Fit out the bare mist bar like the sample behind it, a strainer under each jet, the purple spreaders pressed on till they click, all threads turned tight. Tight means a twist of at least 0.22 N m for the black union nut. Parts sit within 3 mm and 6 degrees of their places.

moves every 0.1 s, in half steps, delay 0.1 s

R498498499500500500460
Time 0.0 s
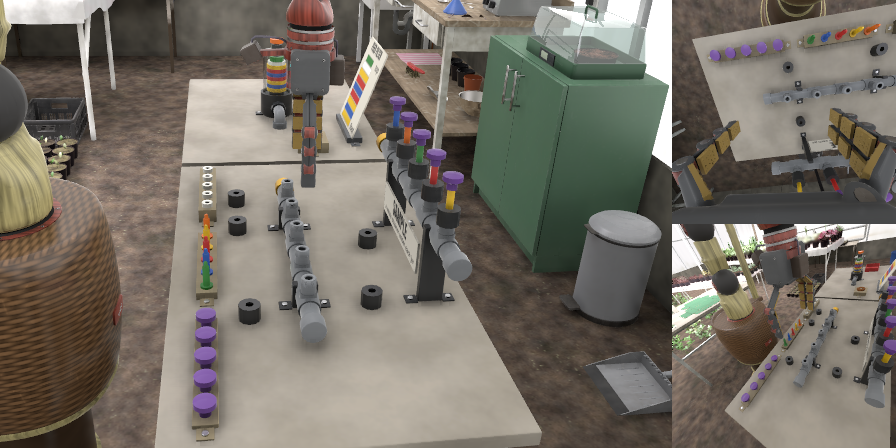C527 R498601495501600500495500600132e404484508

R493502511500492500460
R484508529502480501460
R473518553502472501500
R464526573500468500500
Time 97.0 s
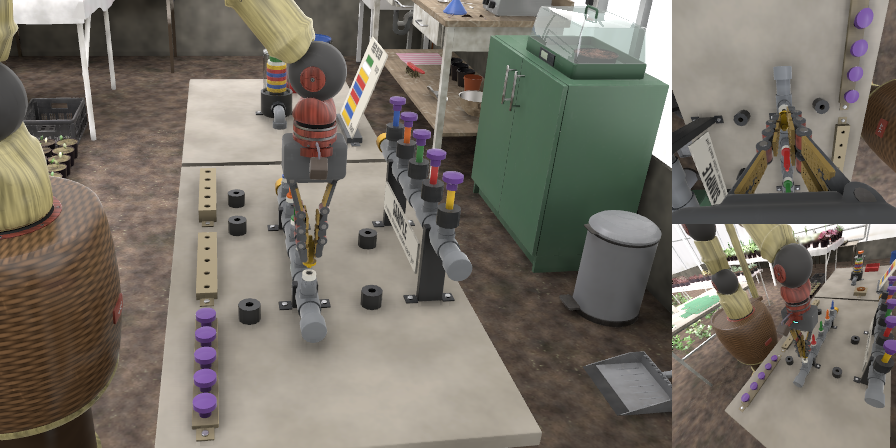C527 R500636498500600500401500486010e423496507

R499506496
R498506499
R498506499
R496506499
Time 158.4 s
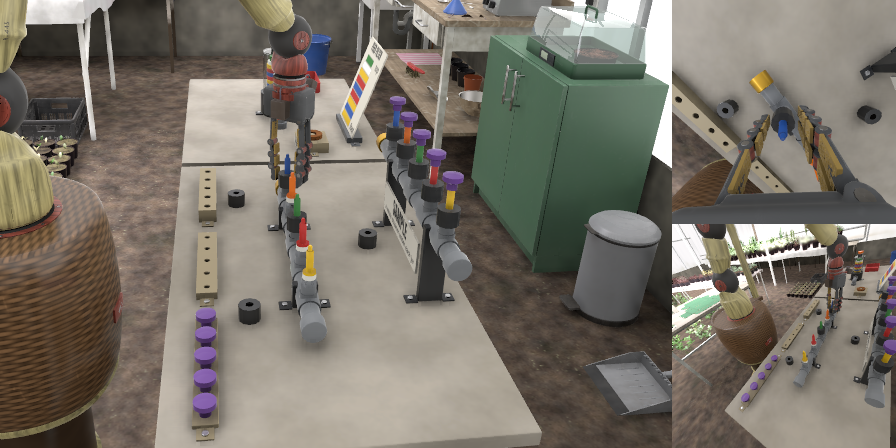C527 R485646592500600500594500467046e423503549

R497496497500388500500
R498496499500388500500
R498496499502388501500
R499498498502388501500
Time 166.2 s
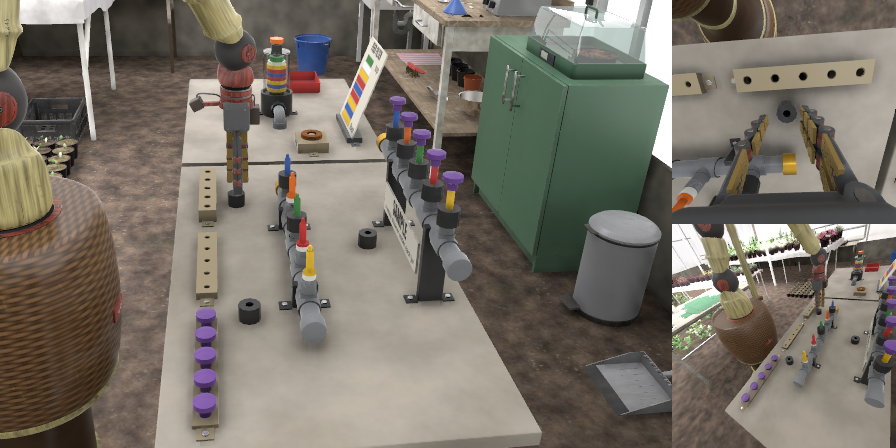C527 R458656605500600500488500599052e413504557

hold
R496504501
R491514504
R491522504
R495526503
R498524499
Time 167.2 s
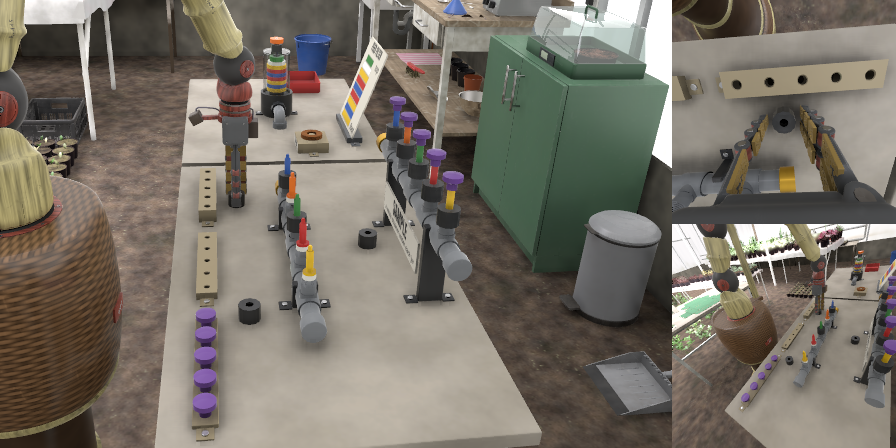C527 R456664606500600500488500599052e416509561

R498498499
hold
hold
R499496498
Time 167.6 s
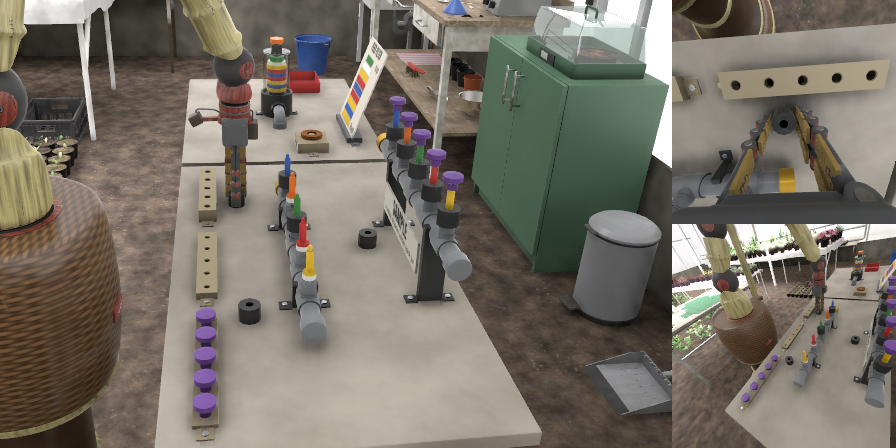C527 R456665606500600500488500599036e416509561

hold
hold
R499496498500500500490
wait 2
R499488498
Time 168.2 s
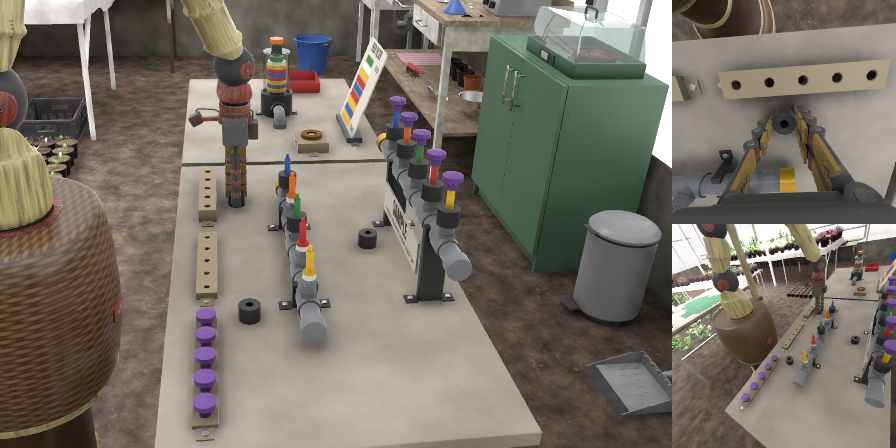C527 R456665606500600500488500599035e416509561

R499480498500496500500
R499470498500484500500
R499464496500468500500
R505450491500450500500
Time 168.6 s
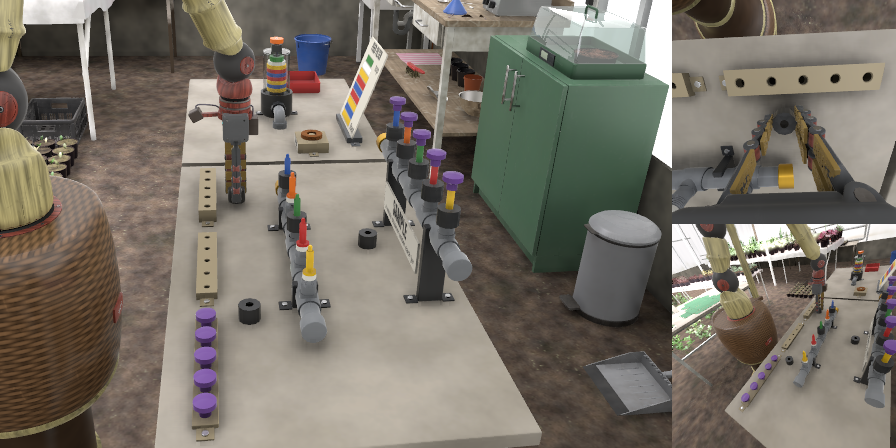C527 R456662606500600500483500599035e415507560

R511440482500434500500
R519436474500416500500
R526438464500404500500
R532444457500400500500
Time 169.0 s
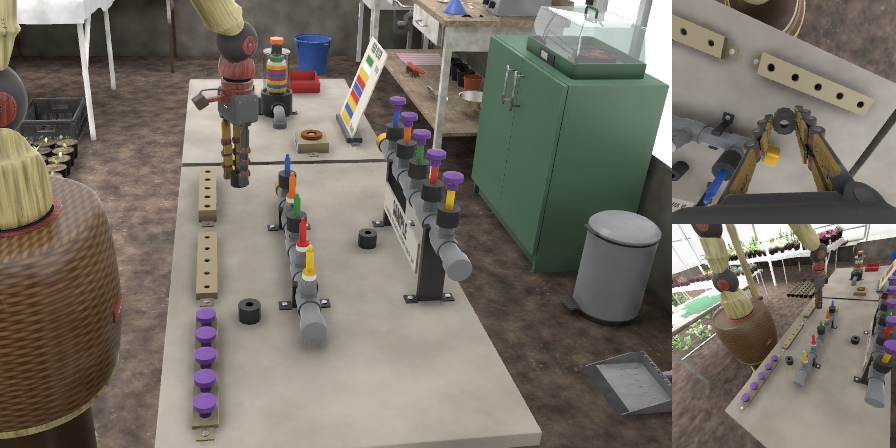C527 R459650603500600500439500579035e411501553

R535450454500400500500
R538454450500398500500
R539458448500398500500
R541460447500398500500
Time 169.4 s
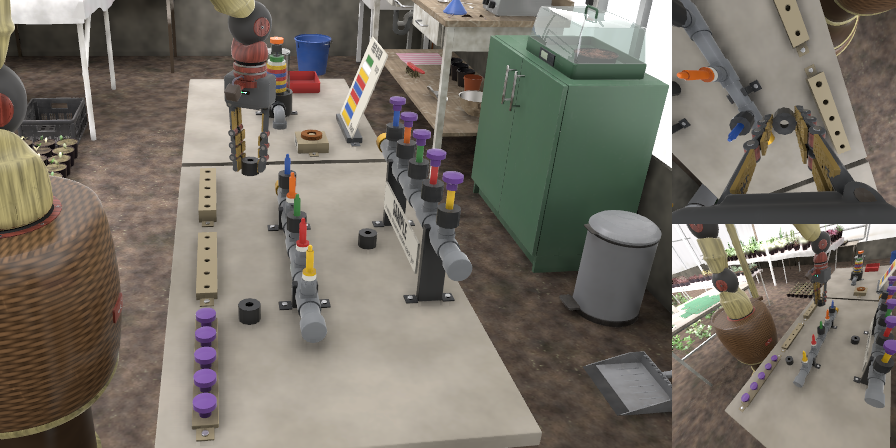C527 R467640593499600501401499517035e410496545

R539460446498398499500
R539460446501398498500
R541460449501398498500
R538464450500398500500
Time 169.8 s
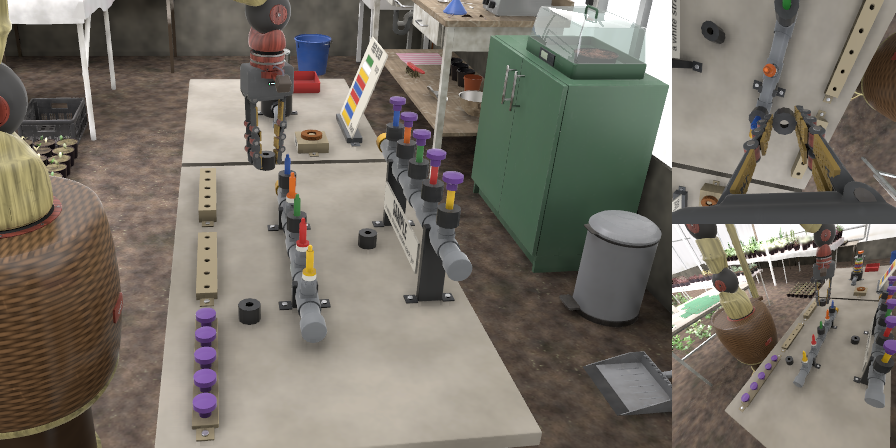C527 R476632582499600500417500445035e410493538

R535470456500400500500
R529478460501410498500
R524484465501424498500
R516494473500442500500
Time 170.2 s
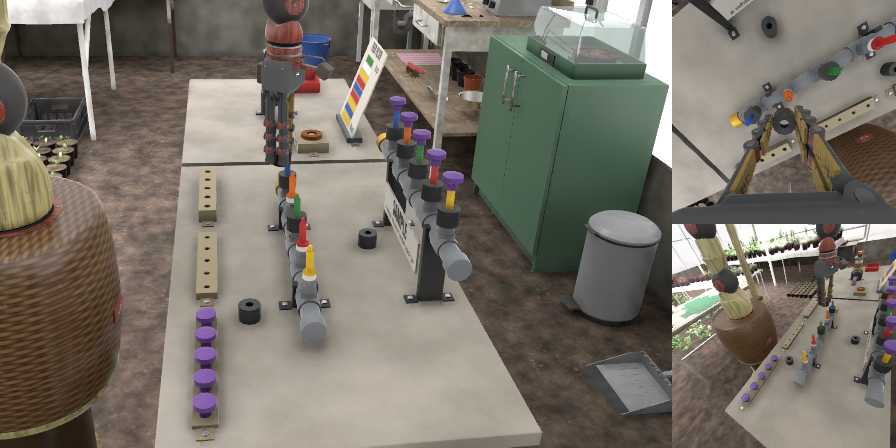C527 R484626572500600500474500403035e411492534

R511504482500456500500
R505506491501472498500
R501504496501486498500
hold
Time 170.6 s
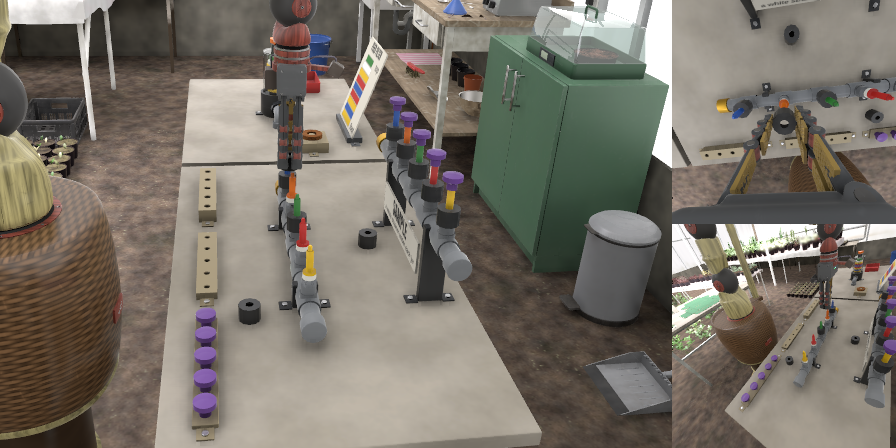C527 R487626568500600500508500400035e412492533

hold
hold
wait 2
R502498499
R507500498
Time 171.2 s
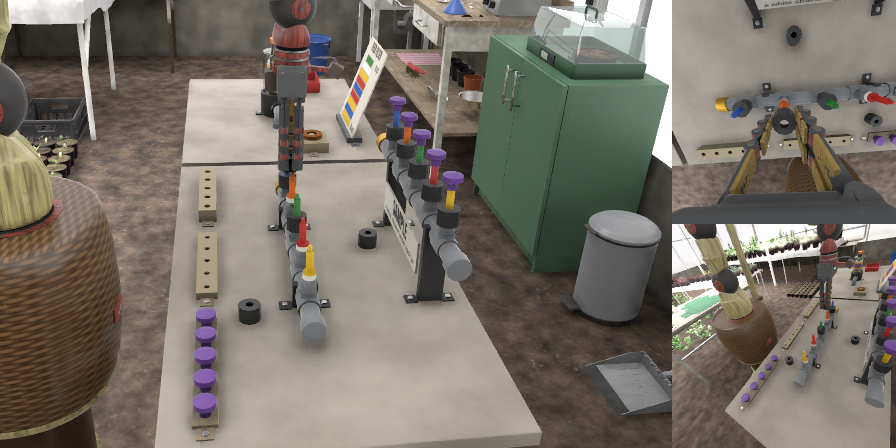C527 R487627568500600500510500400035e412492533

R507504498
R502508499
R499518498
R497526497
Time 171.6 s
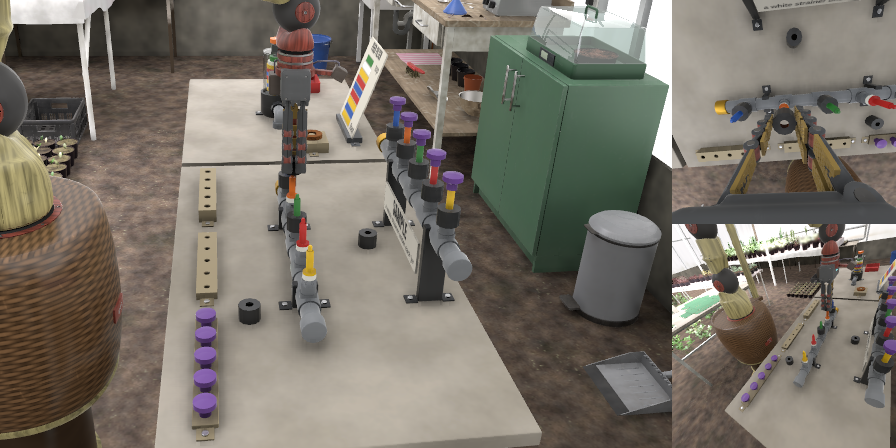C527 R489629569500600500510500400035e414493533

R497532497
R499532498
R497532497
R497530497
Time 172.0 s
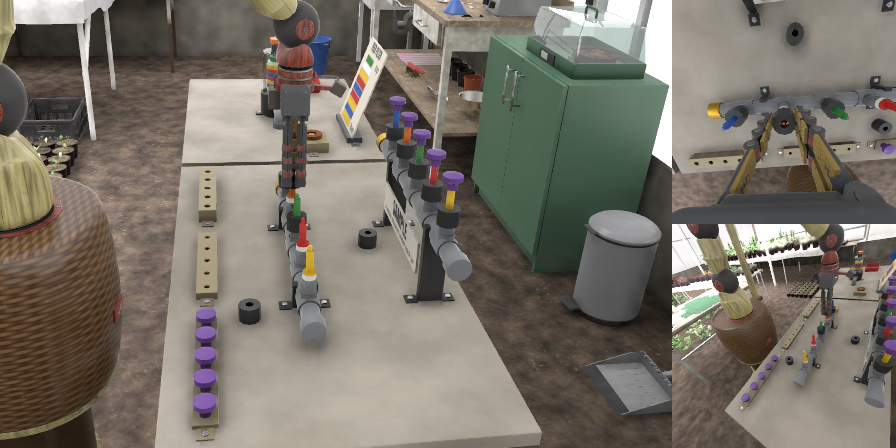C527 R489636568500600500510500400035e418496535

R497526497
R499522498
R498518499
R498514499
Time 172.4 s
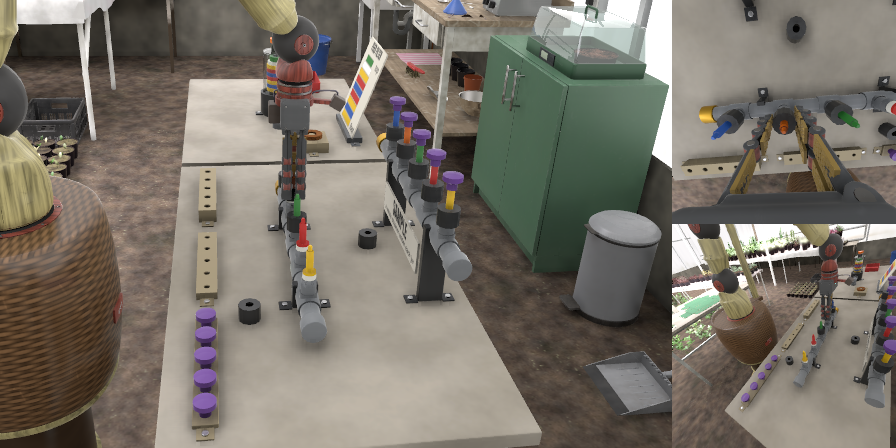C527 R489642568500600500510500400035e421499536

R499508498
R499504498500500500500
R499500498
R499498498
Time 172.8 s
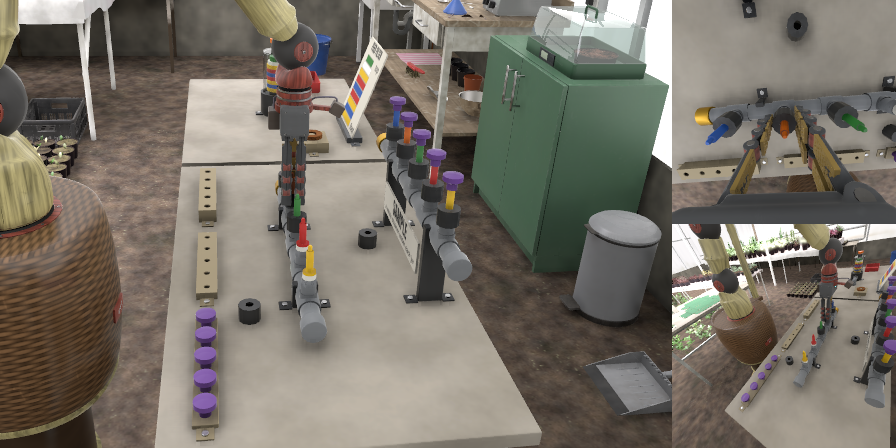C527 R489645569500600500510500400035e422500537

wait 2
R499498498500546500500
R499498498498592499500
R499498498498610499500
R499498498498610499500
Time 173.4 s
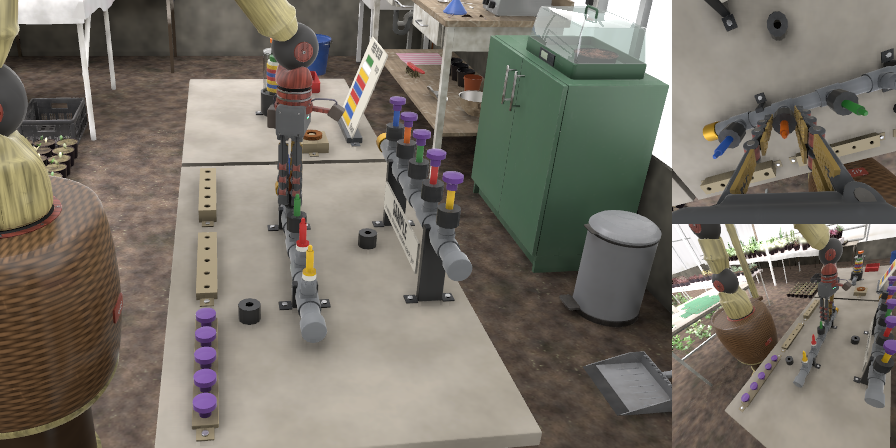C527 R489645568500600500477500403035e422500537

R499498498498610501500
R499498498498610501500
R499498498498610501500
R499498498498610501500
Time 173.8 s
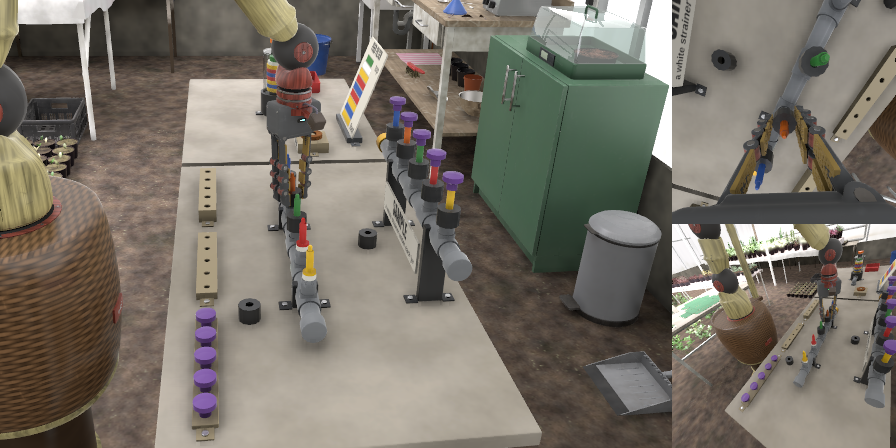C527 R489645568500600500413500450035e422500537

R498498499499610502500
R498498499499612502500
R498498499499612502500
R498498499500610500500
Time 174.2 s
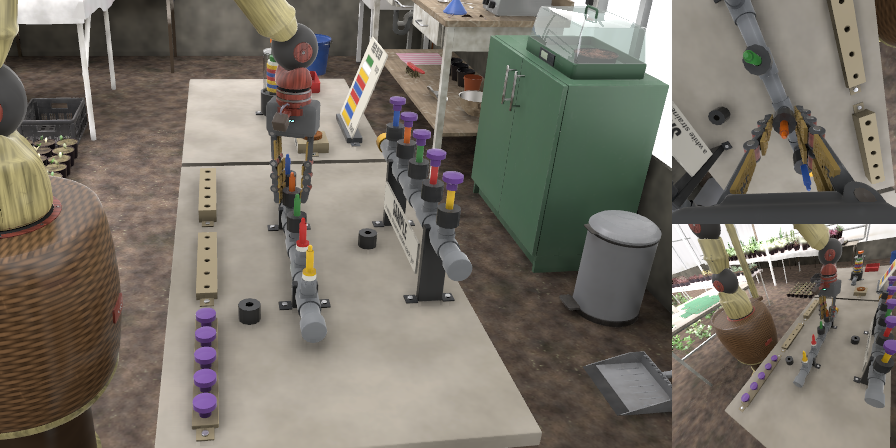C527 R489645568500600500404500530035e422500537

R498498499500610500500
R501498498500610500500
R501498498500612500500
R501498498500612500500
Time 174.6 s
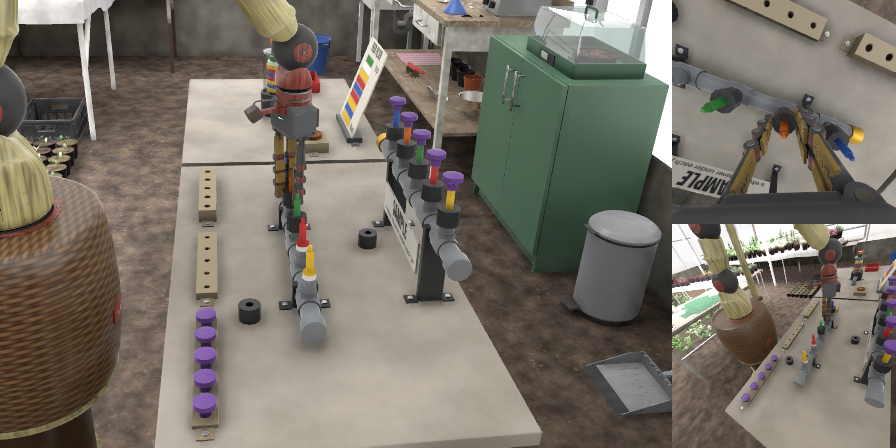C527 R488645568500600500456500590035e422500537

R501498498500610500500
R501498498498610499500
R501498498498610499500
R501498498498610499500
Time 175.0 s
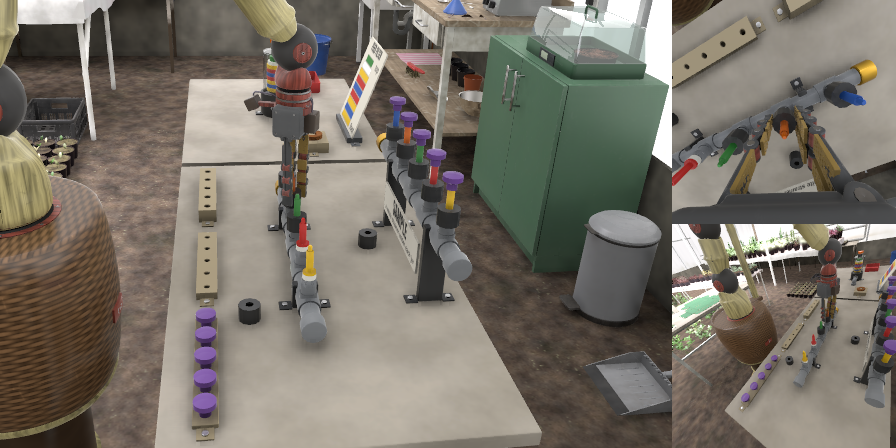C527 R488645568500600501536499593035e422500537

R501498498498610499500
R501498498498612501500
R501498496498612501500
R501498496498610501500
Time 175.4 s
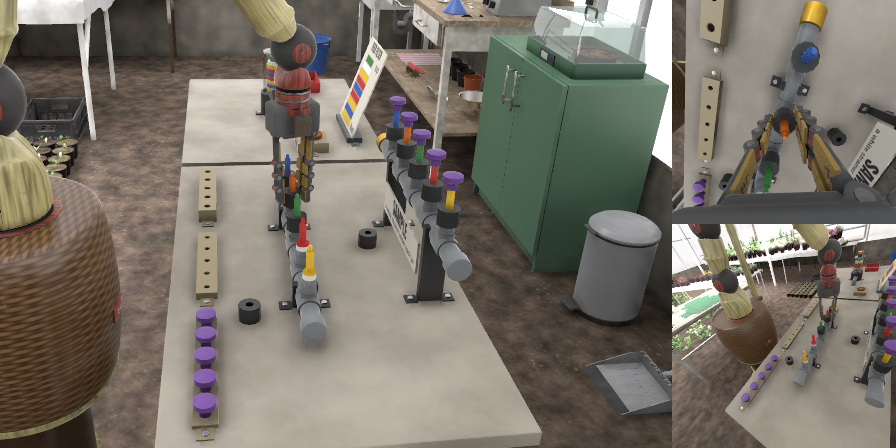C527 R488645569501600501593499537035e422500537

R501498496498610501500
R501498496498610501511
R499498496498610501500
R499498496499604502500
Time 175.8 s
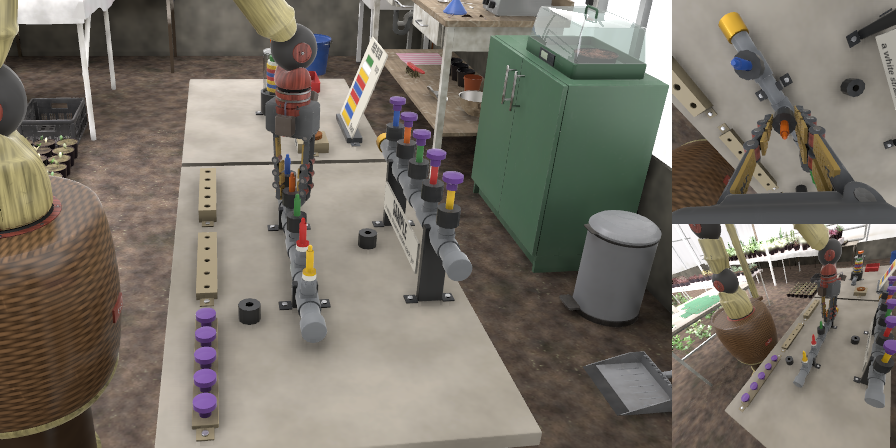C527 R489645569501600500590500457035e422500537

R499498496500566500500
hold
hold
hold
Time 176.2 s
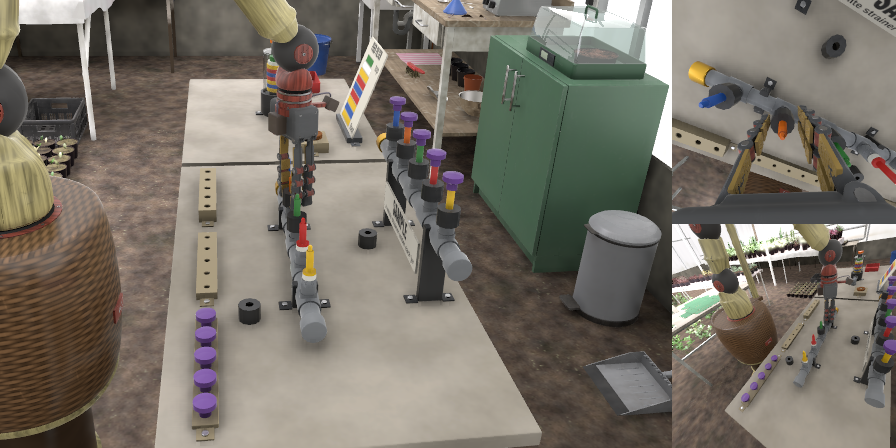C527 R489646568500600500559500419046e423500537

R496496499500500500500
hold
R499496498
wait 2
R499496498500454500500
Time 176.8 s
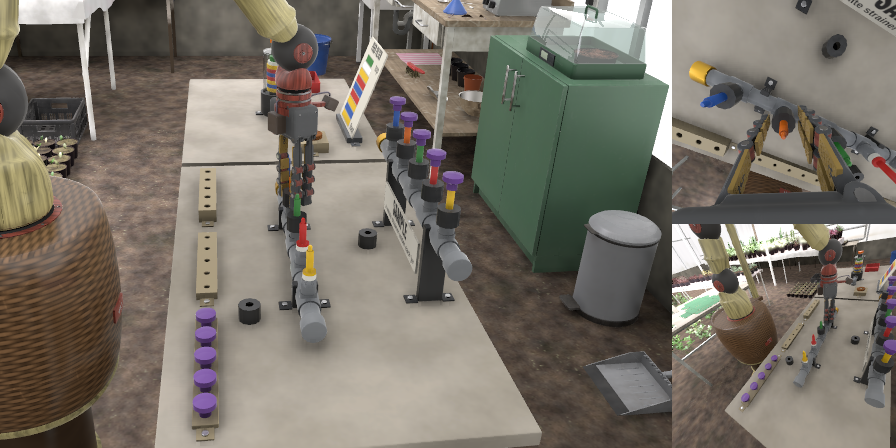C527 R489645568500600500559500419046e422500537

R499496498500408500500
R499496498500388500500
R496498499502388501500
R496498499502388501500
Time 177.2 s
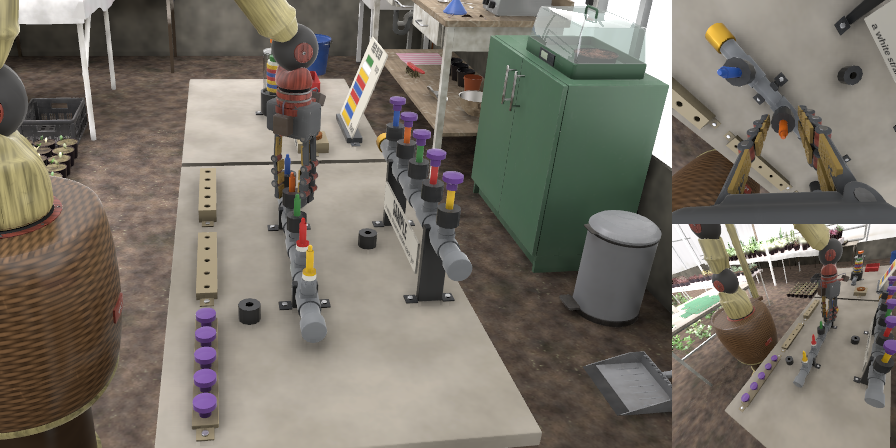C527 R489645568500600500592500461046e422500537

R499496498500388500500
R499496498500388500500
R499496498502388501500
R499498498502388501500
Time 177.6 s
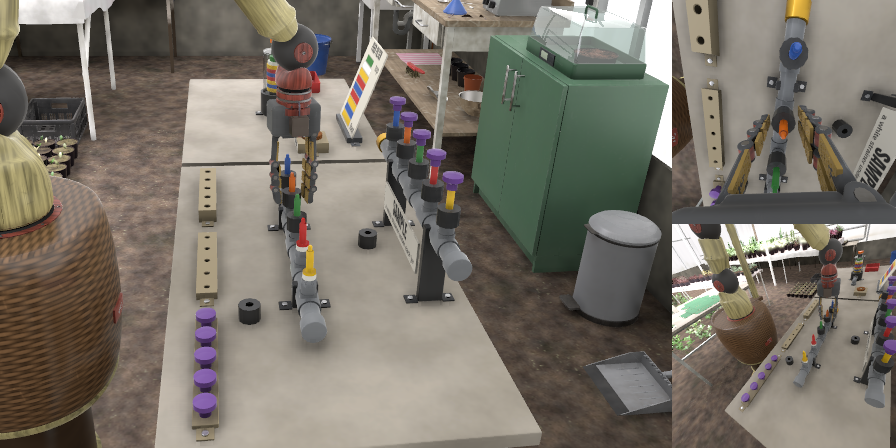C527 R489645568500600500591500542046e422500537

R499496498502388501500
R497496497500388500500
R499496498500388500500
R499498498502388501500
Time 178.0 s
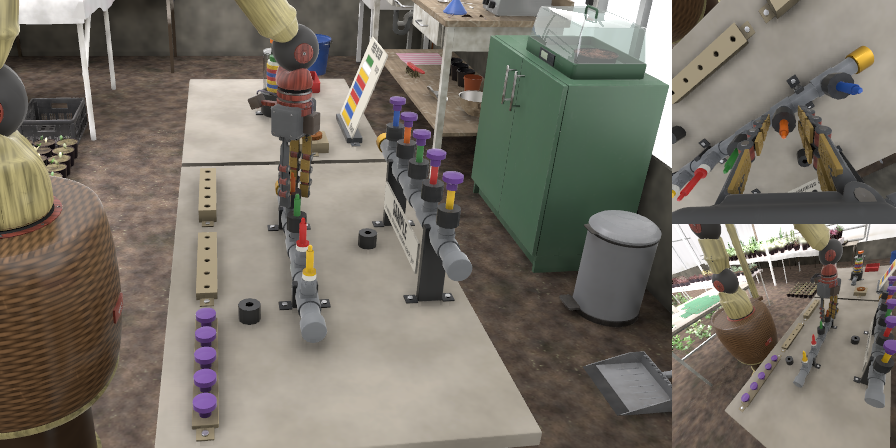C527 R489645568500600500530500595046e422500537

R499496498502388501500
R499496498502388501500
R498496499500388500500
R498498499501388498500
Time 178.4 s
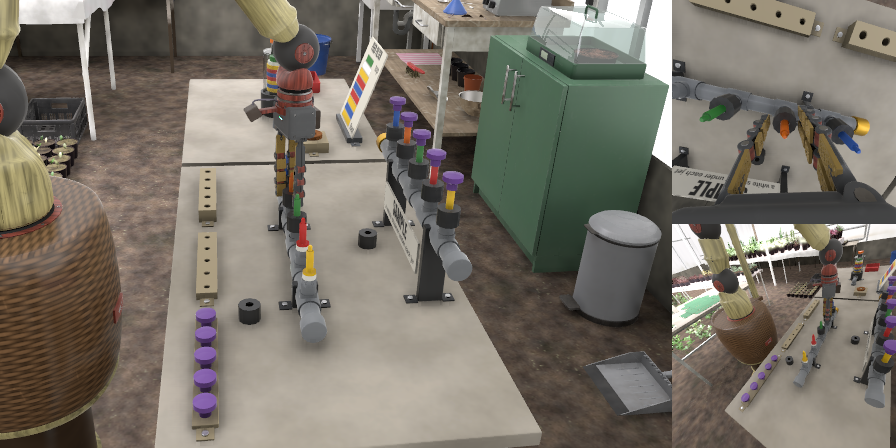C527 R489645568499600500450499586046e423500537

R498498499502388499500
R497496497502388501500
R499496496500388500500
R499496498500388500500
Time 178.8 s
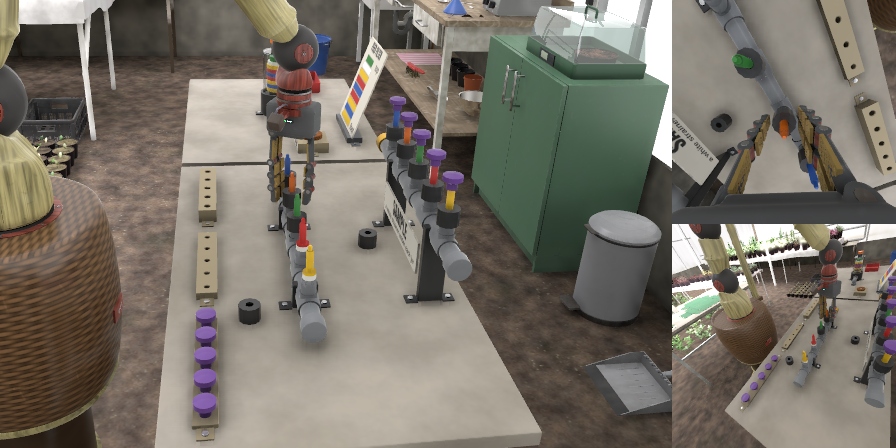C527 R489645568500600500402500521046e423500537

R498496499502388501500
R498496499502388501500
R499498498502388501500
R499498498502386499500
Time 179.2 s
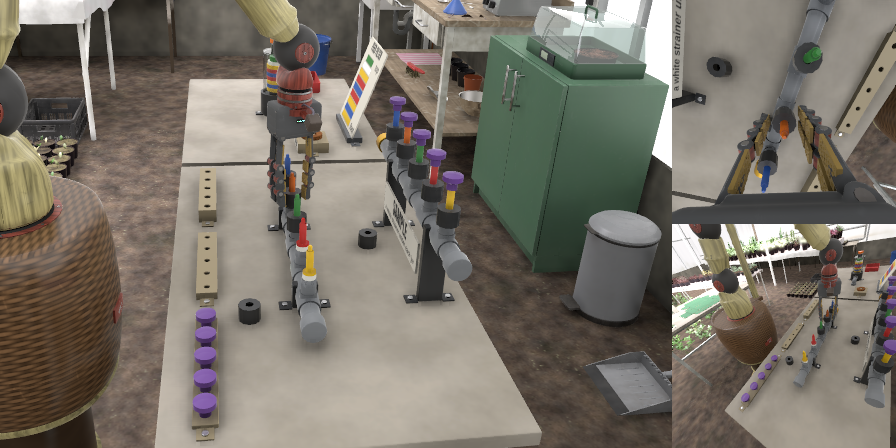C527 R489645568499600500419499442046e423500537

R499496498502388499482
R497496497500398500500
R497496497500412500500
R498496499500446500500
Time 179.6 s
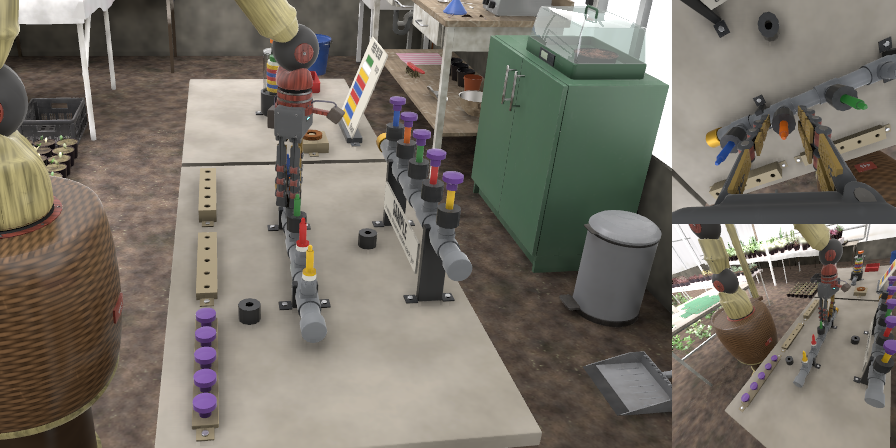C527 R489645568500600500486500401046e423500537

R498496499500480500500
hold
hold
hold
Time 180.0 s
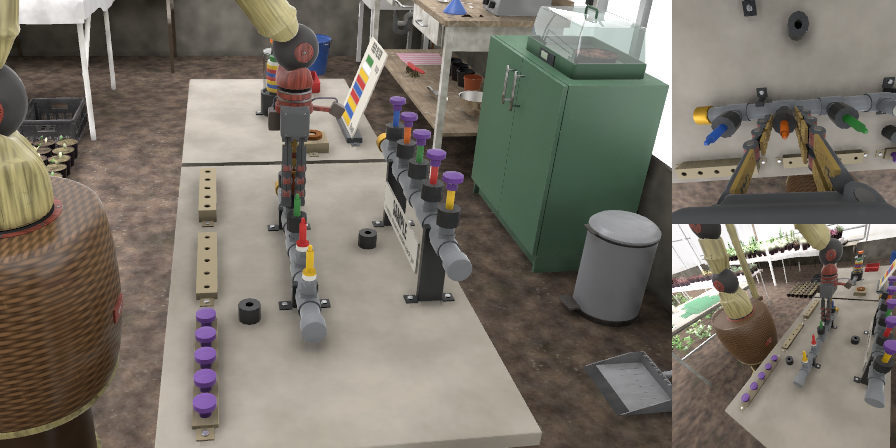C527 R489645569500600499511499401035e423500537

hold
R499496496500546500500
R499498496500592500490
R499498496500610500500
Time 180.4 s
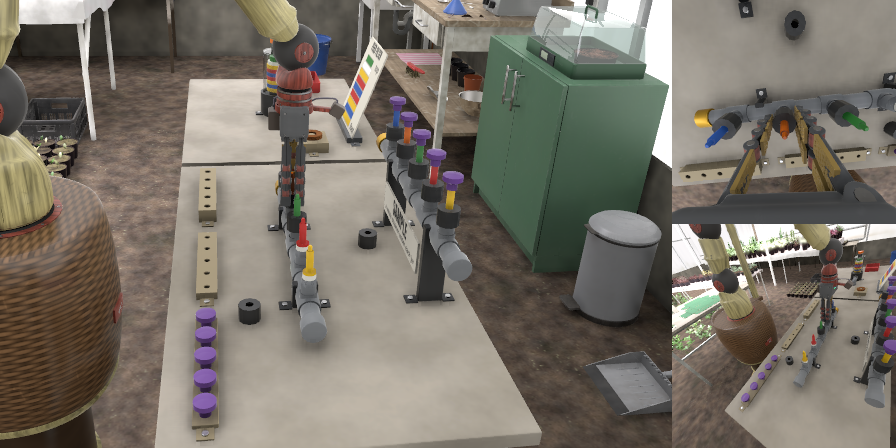C527 R489645569500600500498500400035e423500537

R499498498498612499500
R499498498498612499500
R499496498498612499500
R499496498498610499500
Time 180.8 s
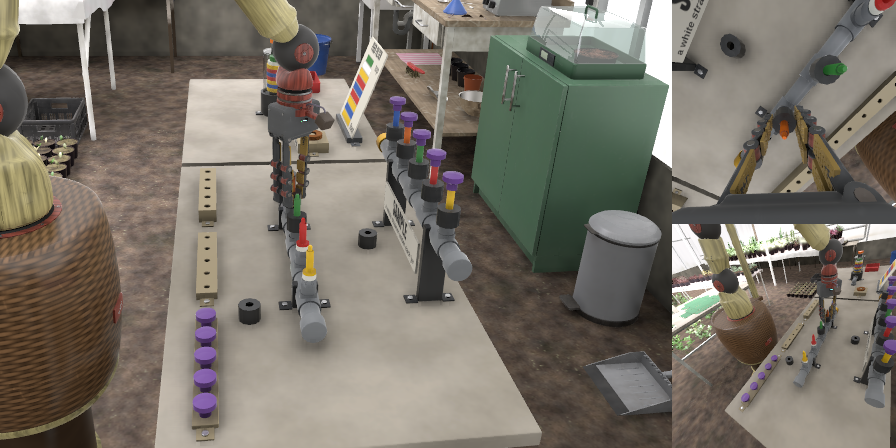C527 R489645568500600500426500433035e423500537

R499496498498610499500
R499496498498610501500
R499496498498610501500
R499496498498610501500
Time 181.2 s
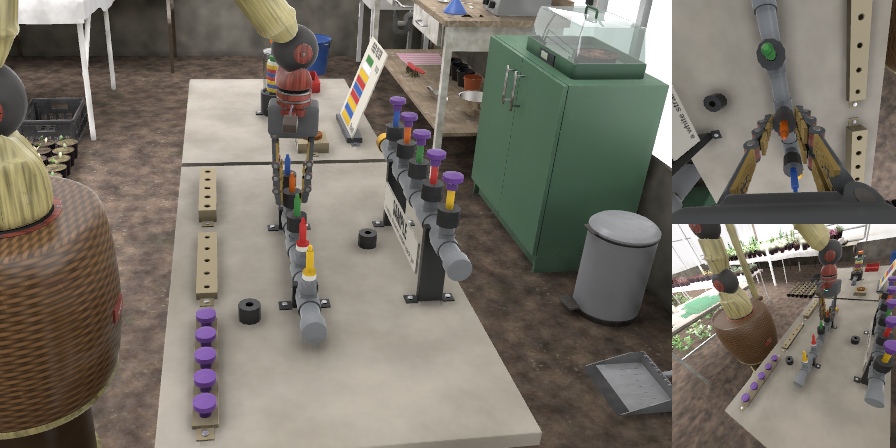C527 R489645568500600501400500509035e423500537

R499496498498612501500
R499496498500612500500
R499496498500610500500
R499496498500610500500
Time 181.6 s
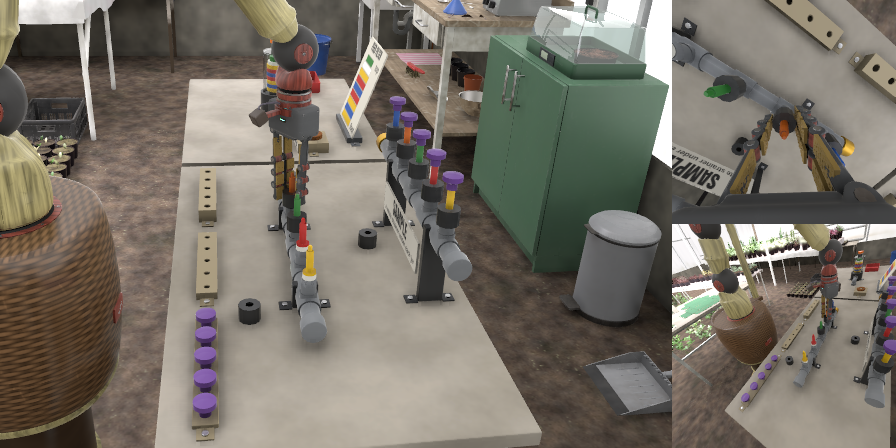C527 R489646568500600500439500579035e423500537

R499496498498612499500
R499496498498612499500
R501496498498610499500
R501496498498610499500
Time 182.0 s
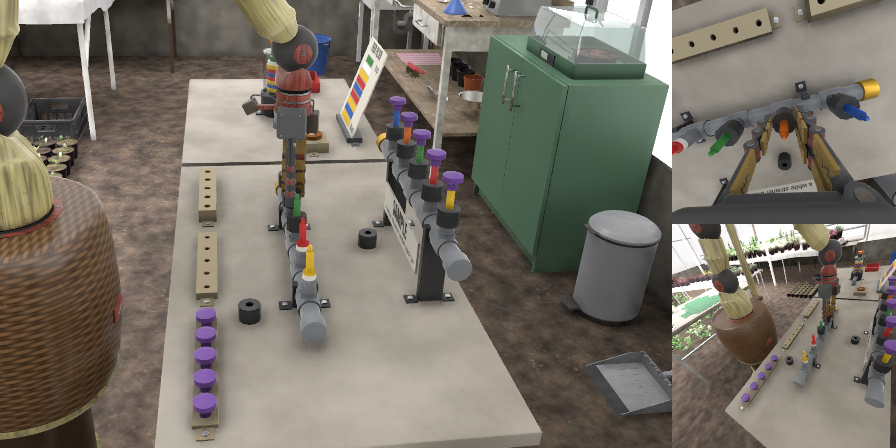C527 R489646568500600501516499599035e423500537

R501496498498610499500
R501496498498610499500
R501496498498610501500
R501496498498612501500
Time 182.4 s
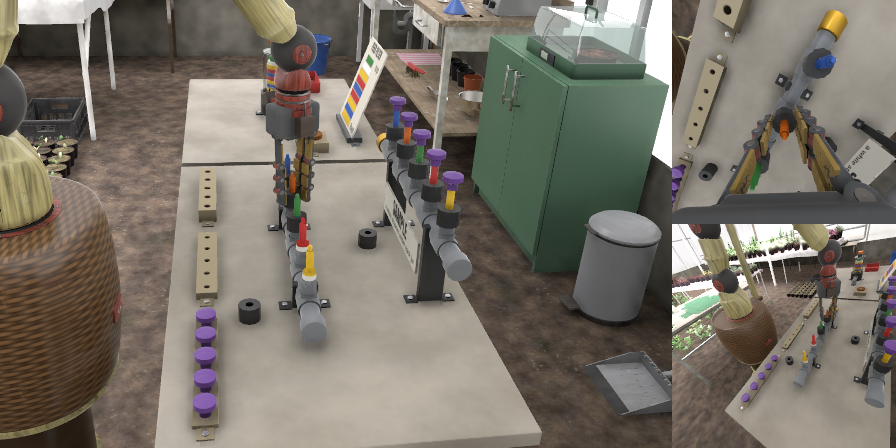C527 R488646568501600501583499556035e422500537

R501496498498612501500
R501496498498610501500
R501496496498610501511
R499496496498610501500
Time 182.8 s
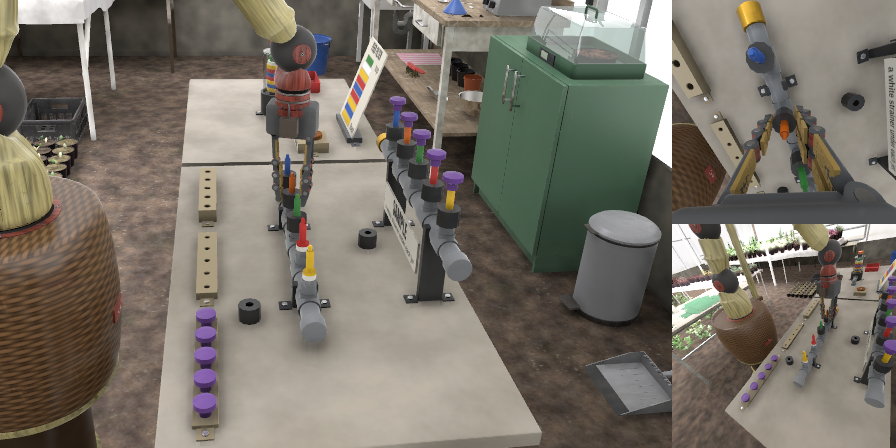C527 R489646569501600500597499477035e422500537

R499496496499604502500
R499496496500566500500
hold
hold
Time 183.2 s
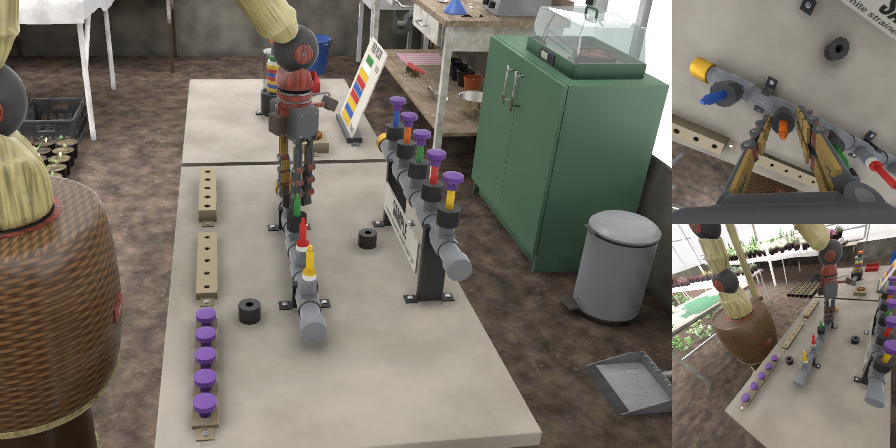C527 R489646568500600500560500420044e423500537

hold
hold
hold
hold
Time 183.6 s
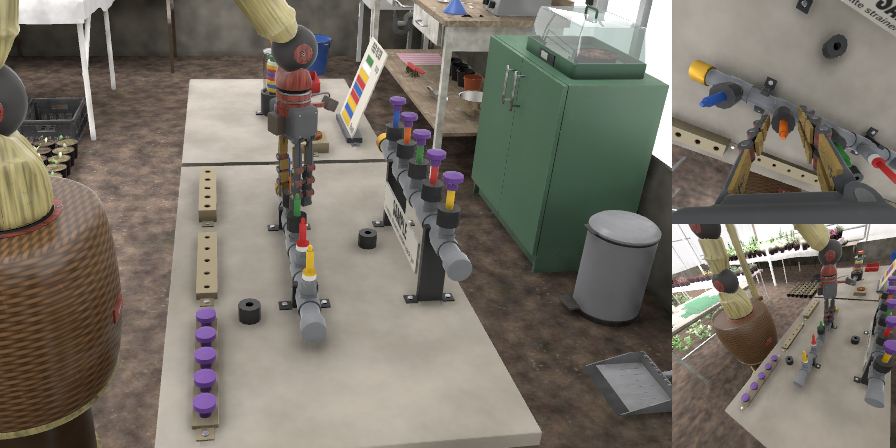C527 R489646568500600500560500420046e422500537

R499496498500454500500
R498496499500408500500
R498498499500390500500
R499498498502388501500
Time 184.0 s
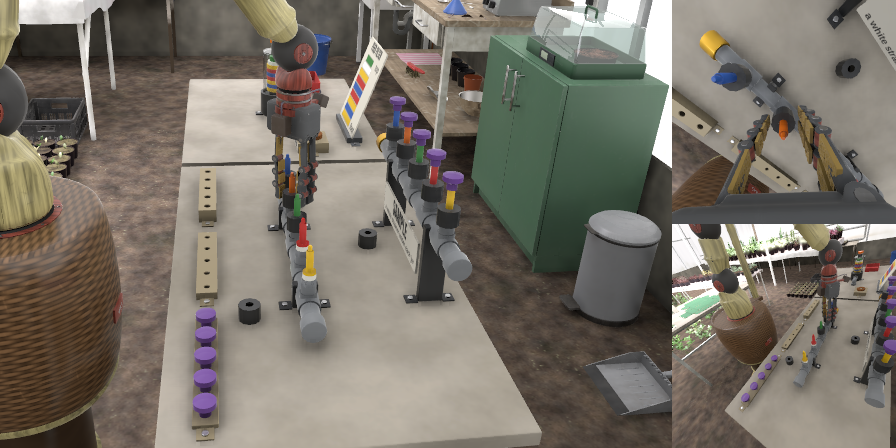C527 R489646568500600500588499452046e423500537

R497496497502388501500
R497496497502388501500
R499496498500388500500
R499496498500388500500
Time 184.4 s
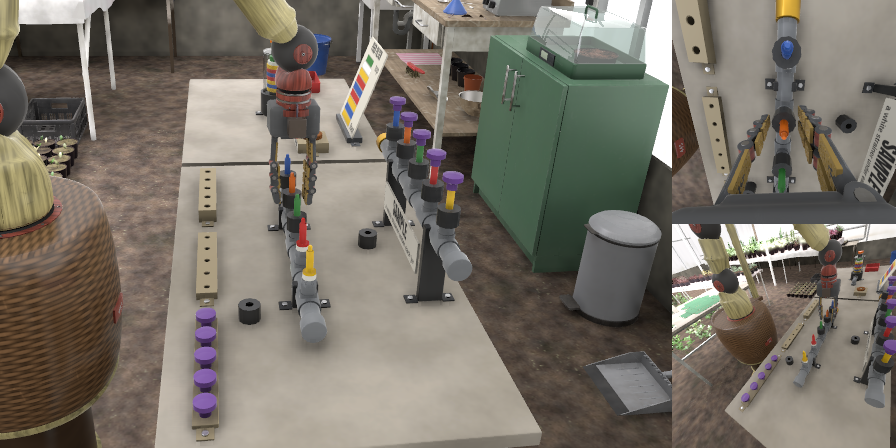C527 R489646568500600500595500533046e423500537

R498496499502388501500
R499498498502388501500
R499498498500388500500
R499496498500388500500
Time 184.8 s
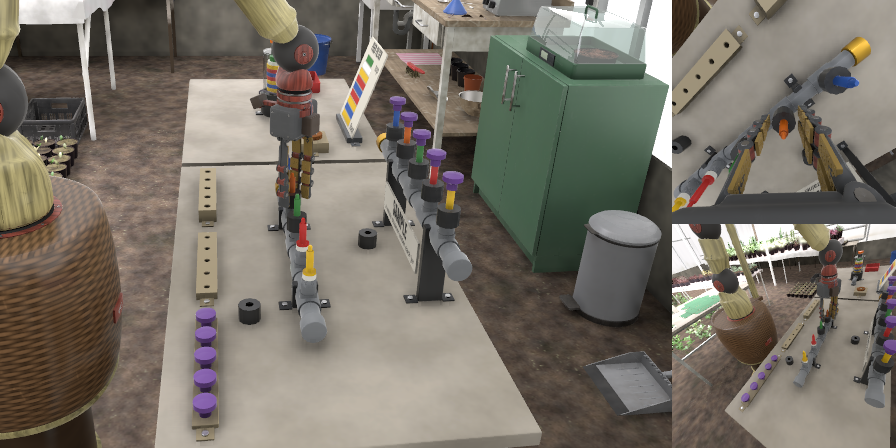C527 R489646568500600500539500592046e423500537

R498496499502388501500
R499496498502388501500
R497496497502388501500
R499496498501388498500
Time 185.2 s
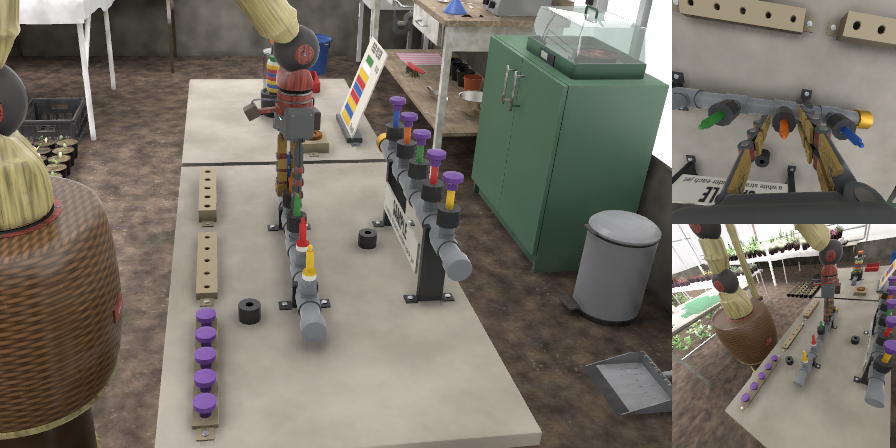C527 R489646568499600500458500591046e423500537

R499498498501388498500
R497498497500386500500
R499496498502388501500
R498496499502388501500
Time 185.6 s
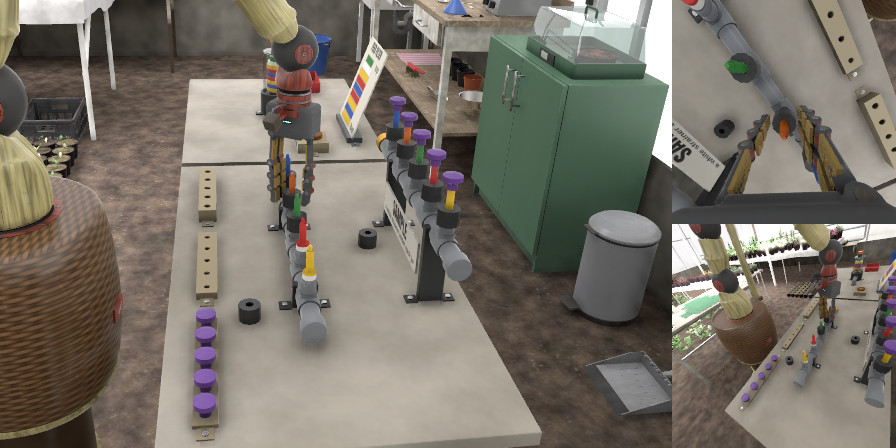C527 R489646568500600500405500530046e423500537

R499496498500388500500
R499496498500388500500
R498496499502388501500
R498498499502388501500
